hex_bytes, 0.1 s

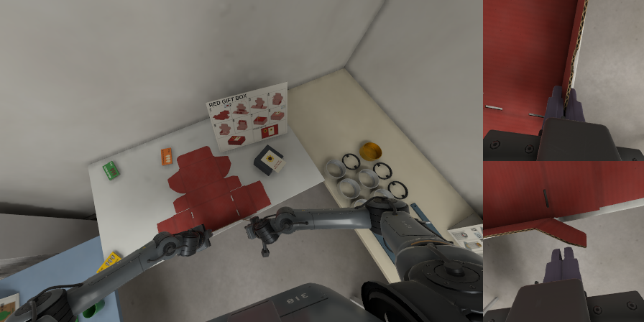R 46 882 21, -22 97 9, 91 17 39, 5. L -152 915 -10, 20 97 15, 39 6 -92, 7. Base. Camera 966, 0 93 36, 100 0 0

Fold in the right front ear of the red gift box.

8B887782F800800800EBF800800800800800800FFF800800800
